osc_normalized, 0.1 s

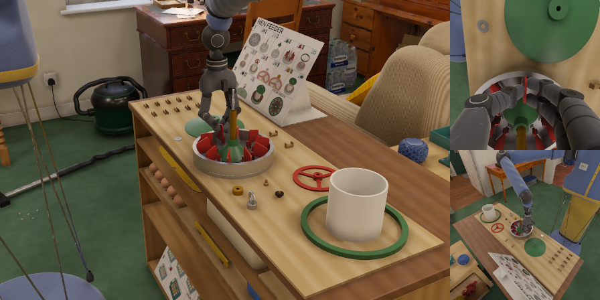R 641 -182 82, 4 0 -100, 100 3 4, 0, tips 0 -11 176, 15 11 178, -15 10 178. Base. Camera 66 -1439 706, 38 81 -46, 90 -43 -1

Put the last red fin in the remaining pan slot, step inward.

[0.001, -0.002, -0.016, 0.000, 0.000, 0.000, 1.00, 0.000, 0.000, 0.000, 0.000, 0.000, 0.000, 0.000, 0.000, 0.000, 0.000, 0.000, 0.000]
